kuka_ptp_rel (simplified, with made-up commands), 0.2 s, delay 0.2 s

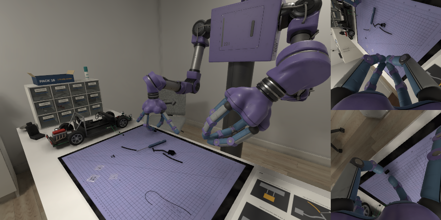R joints 8 3 97 55 -136 50, 513 -277 23, -2 1 -100, 100 4 -2, 26, tips 0 -23 163, 146 0 157, 0 23 163, -146 0 158. L joints 27 4 83 82 -115 20, 680 119 171, 21 -64 -74, -83 28 -47, 8, tips 0 14 179, 13 0 179, 0 -14 178, -13 0 179. Camera 1080 288 390, -72 -62 -31, -65 76 -3

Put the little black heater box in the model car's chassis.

R: PTP_REL {A1 -0.08, A2 -0.10, A3 0.02, A4 -0.45, A5 0.30, A6 -0.94}
R: GRIP(26.5)
L: GRIP(8.1)
